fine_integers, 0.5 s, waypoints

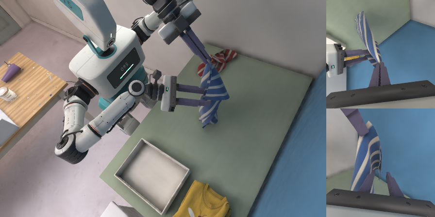R 573 20 381, 80 51 -31, 54 -84 0, 42. L 538 76 514, 67 -3 -74, 39 87 31, 3. Base. Camera 770 -321 1004, -43 30 -85, 80 57 -20
57254,1955,38082,-22176,-6485,-16081,4195,53847,7630,51415,6349,23343,2046,258,0,0,0

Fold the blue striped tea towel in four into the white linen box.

57446,1944,38019,-22162,-6486,-16095,195,53847,7620,51415,6344,23339,2043,530,-24,-10,2
